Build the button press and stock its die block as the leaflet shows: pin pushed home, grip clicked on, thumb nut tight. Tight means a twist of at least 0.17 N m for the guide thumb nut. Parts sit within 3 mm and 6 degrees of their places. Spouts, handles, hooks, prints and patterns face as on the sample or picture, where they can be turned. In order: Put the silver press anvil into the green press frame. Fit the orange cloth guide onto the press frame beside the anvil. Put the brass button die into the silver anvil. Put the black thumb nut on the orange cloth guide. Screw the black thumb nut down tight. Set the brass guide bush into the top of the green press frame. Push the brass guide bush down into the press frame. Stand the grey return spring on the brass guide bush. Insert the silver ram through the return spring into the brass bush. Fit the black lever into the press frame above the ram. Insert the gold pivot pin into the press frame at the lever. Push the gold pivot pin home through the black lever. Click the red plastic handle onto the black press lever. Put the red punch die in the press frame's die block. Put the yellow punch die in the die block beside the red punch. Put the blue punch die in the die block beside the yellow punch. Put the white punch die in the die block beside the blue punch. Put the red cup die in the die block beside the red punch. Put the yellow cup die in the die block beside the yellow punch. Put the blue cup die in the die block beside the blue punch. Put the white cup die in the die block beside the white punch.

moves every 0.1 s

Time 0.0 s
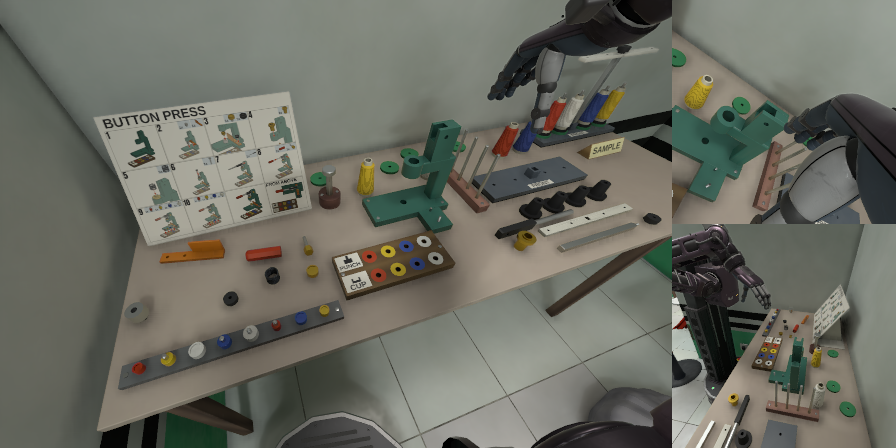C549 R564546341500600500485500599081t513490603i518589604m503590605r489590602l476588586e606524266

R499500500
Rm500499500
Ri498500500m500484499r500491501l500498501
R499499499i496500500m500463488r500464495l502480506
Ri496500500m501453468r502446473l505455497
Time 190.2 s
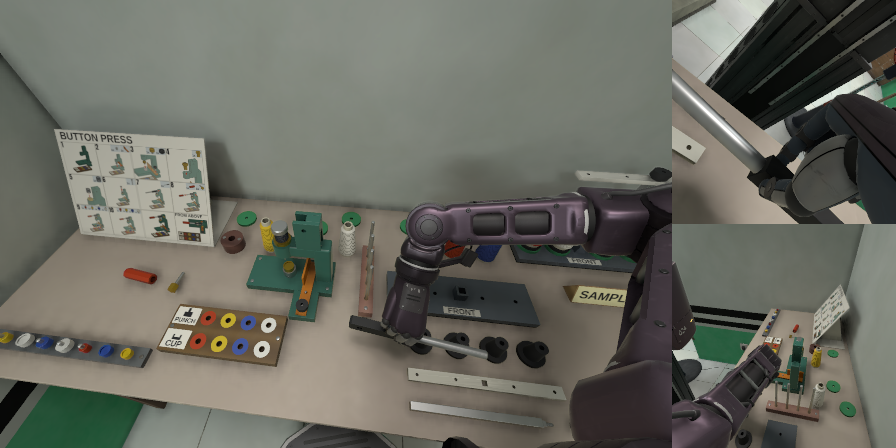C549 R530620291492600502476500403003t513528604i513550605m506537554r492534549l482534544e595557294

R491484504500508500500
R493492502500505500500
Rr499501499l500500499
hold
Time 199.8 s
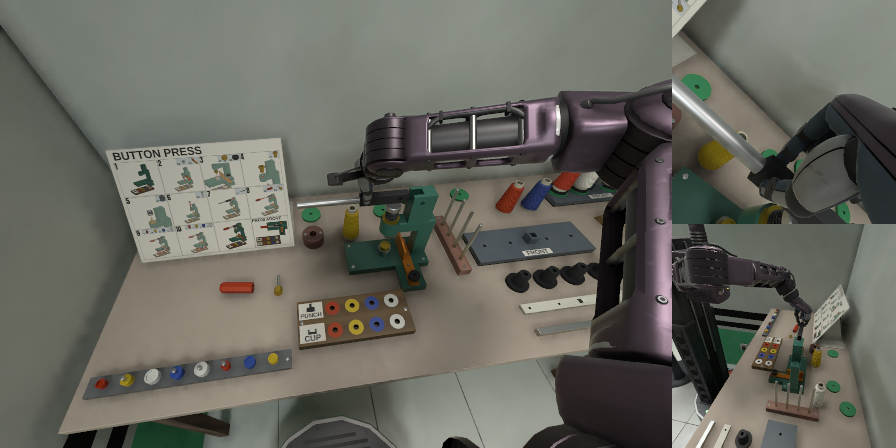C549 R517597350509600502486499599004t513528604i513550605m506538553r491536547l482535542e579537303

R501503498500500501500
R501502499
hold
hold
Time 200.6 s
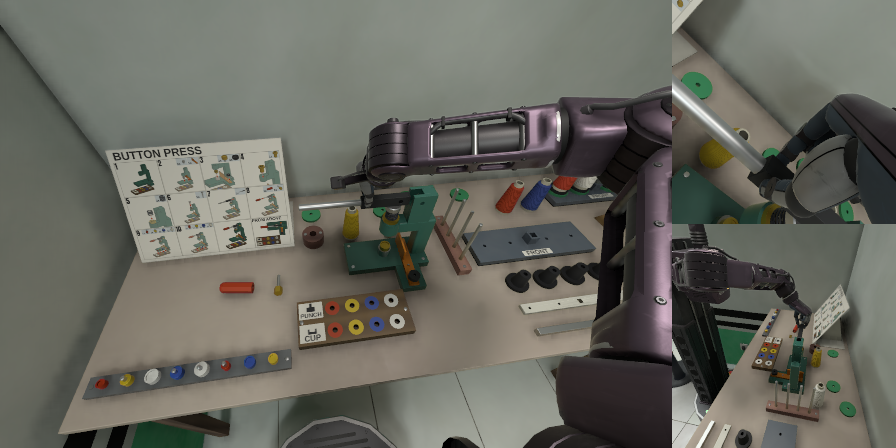C549 R517599350508600502486499599004t513528604i513550605m506538553r491536547l482535542e580538303

R503499499
R504498499
R505498499
hold
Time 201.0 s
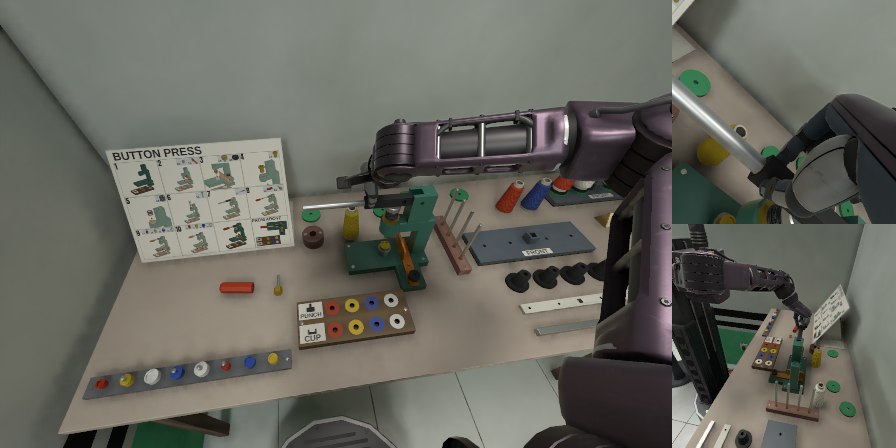C549 R520599350507600502486499599004t513528604i513550605m506538553r491536547l482535542e581539302

R501498499
hold
hold
hold
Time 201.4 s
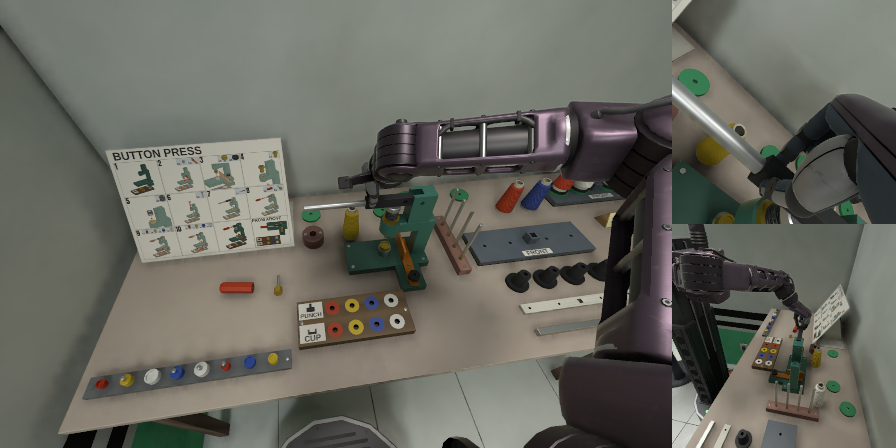C549 R520599350507600502486499599004t513528604i513550605m506538553r491536547l482535542e582539302

R501498499
R503498499
R505498499500499500500
R505498499499499500500
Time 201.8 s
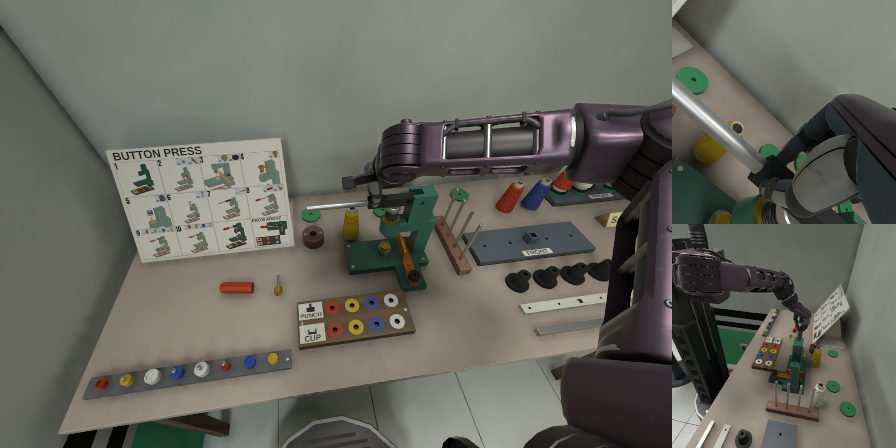C549 R521599351507600501485500599004t513528604i513550605m506538553r491536547l482535542e583539301

R505498499
R505498499
R505497499
R505497499
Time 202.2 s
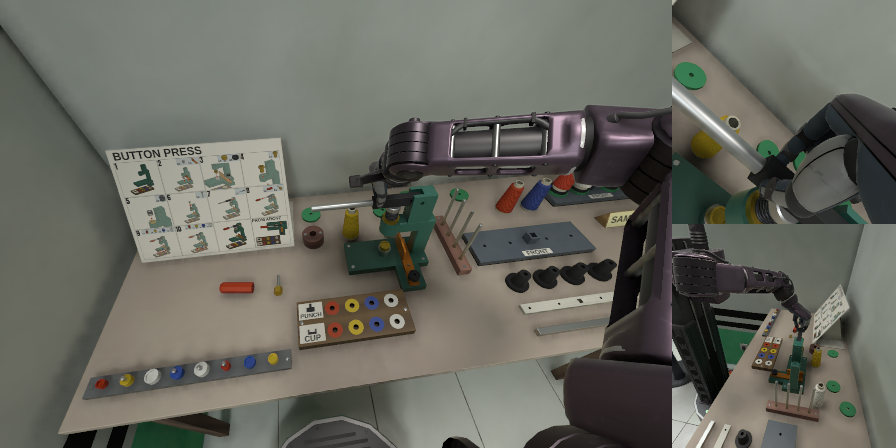C549 R524599351507600501485500599004t513528604i513550605m506538553r491536547l482535542e585539300

R505498500
R505498500
R505498500
R505498499
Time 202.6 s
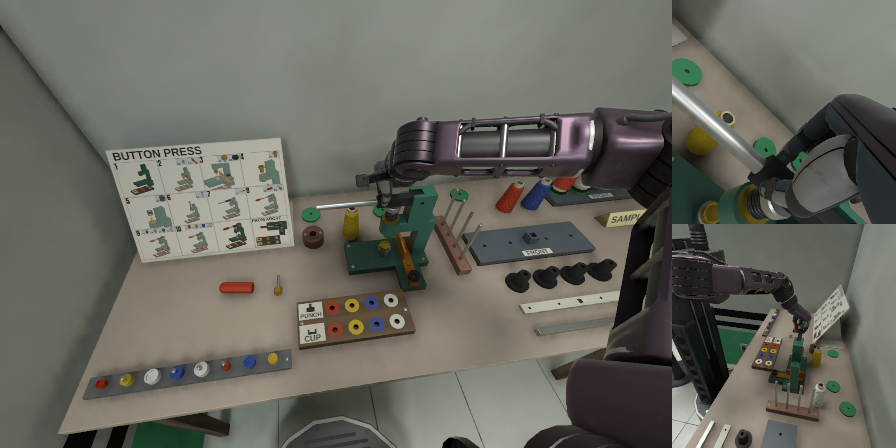C549 R526599351507600501485500599004t513528604i513550605m506538553r491536547l482535542e587540299

R505498499
R506498499
R505498500
R503498499
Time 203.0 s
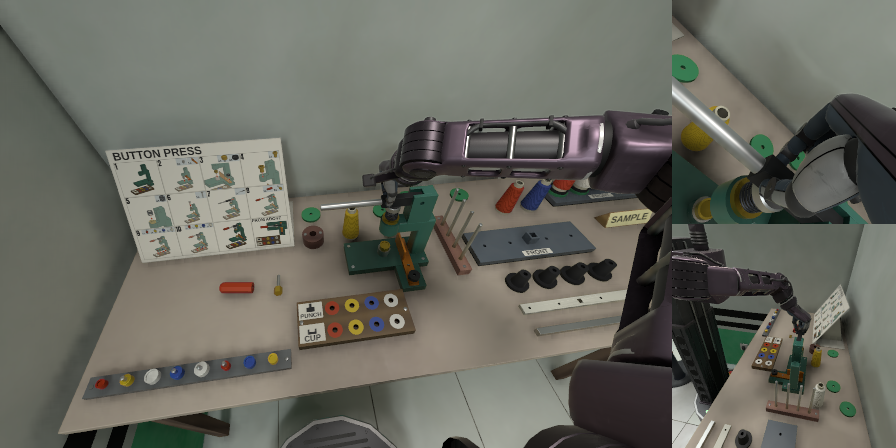C549 R528599352506600501485500599004t513528604i513550605m506538553r491536547l482535542e588540297

hold
Rt501523490
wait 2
R500499499t500512496i502488496
Rt501500500i500499500
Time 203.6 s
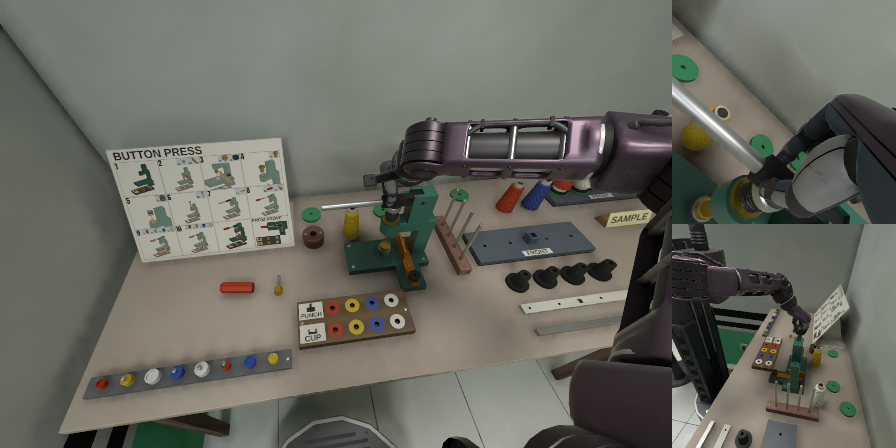C549 R529599352506600501485500599004t513527604i513551605m506538553r491536547l482535542e589540297

Rt500498500i500502500
Rt500496500i500504500
Rt500490499i500510499m500500502r500500501l500500501
Rt499489500i499511500m500498504r500497503l500498504
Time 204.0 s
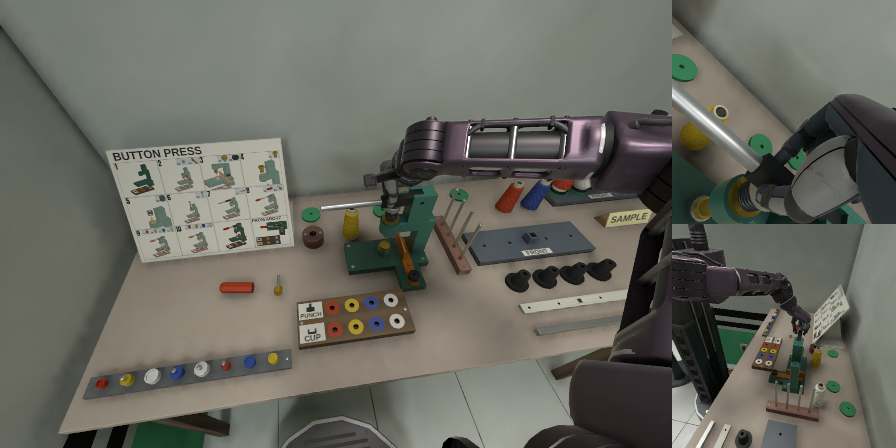C549 R529599352506600501485500599015t513521604i513557605m506537554r491536548l482535543e589540297

Rt499493500i499508500m500499507r500498505l500499503
Ri500503500m500499506r500499503l501499505
Rm500501505r500500502
Rr500500502l501499503
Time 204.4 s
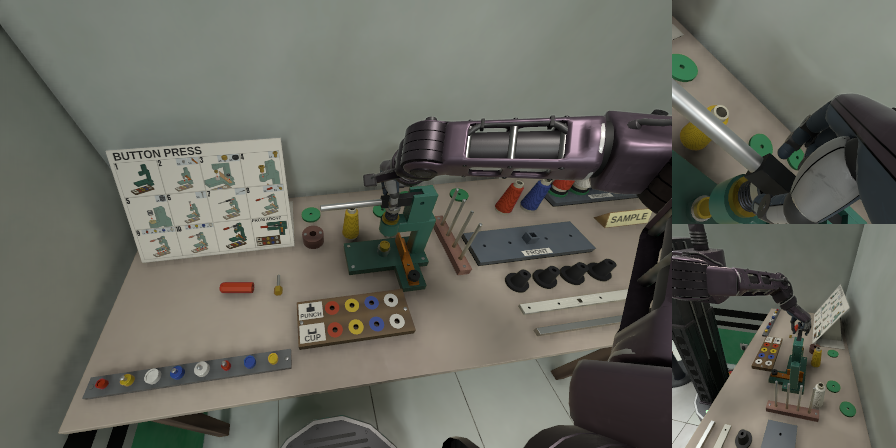C549 R529599352507600501485500599022t513516604i513563605m506536561r491534552l482533548e589540297

R499498499m500500502l500499502
R499494499r500500502l500500501e499494499
R497489498500499500500r500500502l500500501
R493485495500498500500
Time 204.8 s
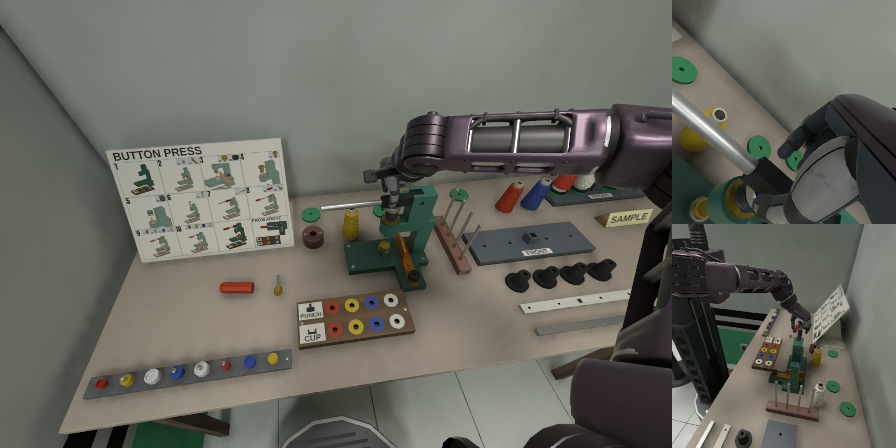C549 R528596351506600501484500599021t513516604i513563605m506536562r491533554l482533550e588539297

R486483490500495499500r500500502
R479483484500491499500
R473486480500487498500
R469491477500484498500
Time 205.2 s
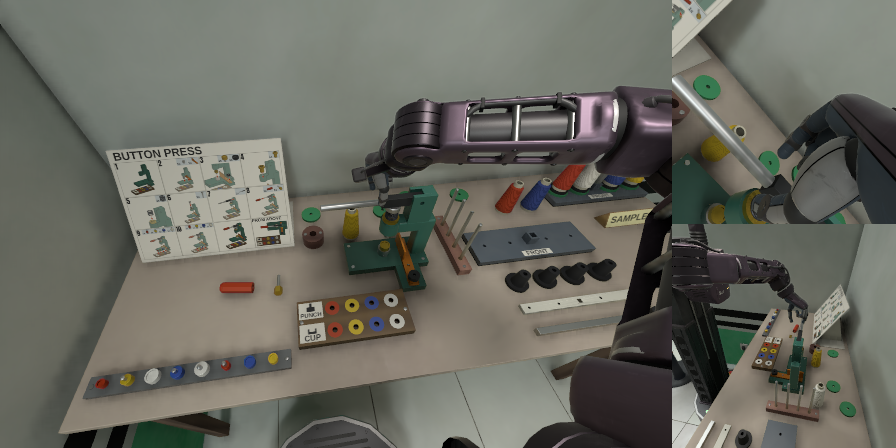C549 R520590345508600502471501596021t513516604i513563605m506536562r491533556l482533550e586535298

R467498477500482498500e489493506
R469504479500481498500e488496507
R473508482500480498500e490500507
R476511484500480498500e492504507
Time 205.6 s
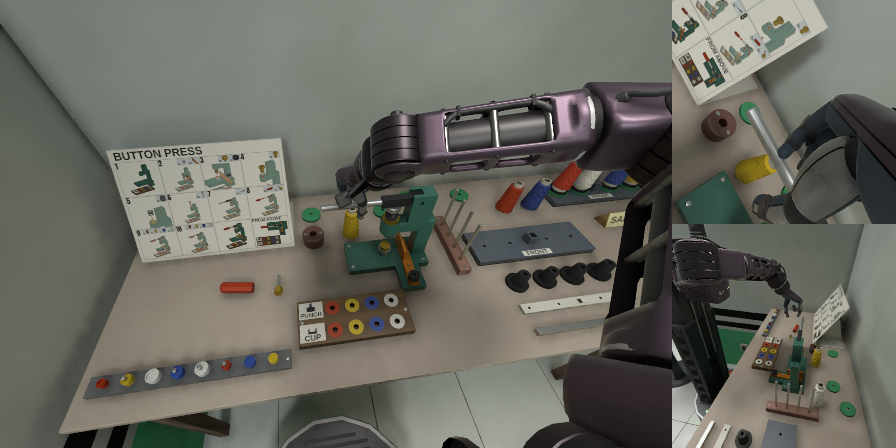C549 R508592337511599505446502584021t513516604i513563605m506536562r491533556l482533550e582534301

R477512486501481498500e492504507
R477513486501481498500
R477513487501481498500
R478513486500480498500
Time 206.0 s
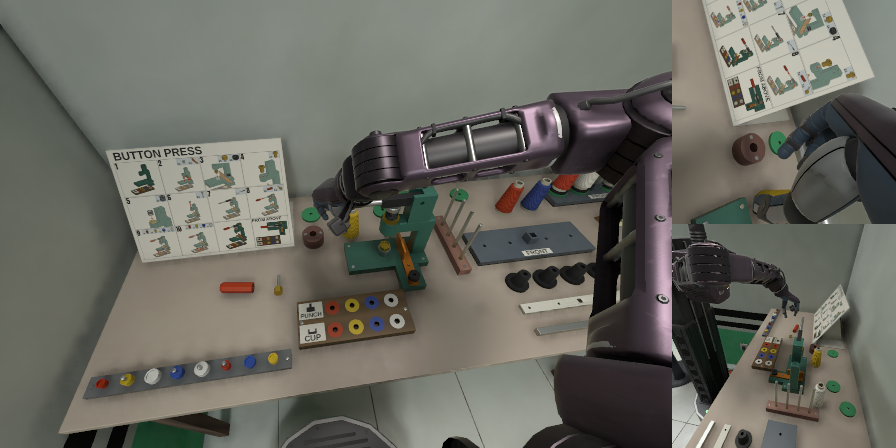C549 R499598332512599509426503567021t513516604i513563605m506536562r491533556l482533550e577535304

R478513487500480498500
R478513487501481498500
R477513486501481499500
R477513486501481499500e483503508
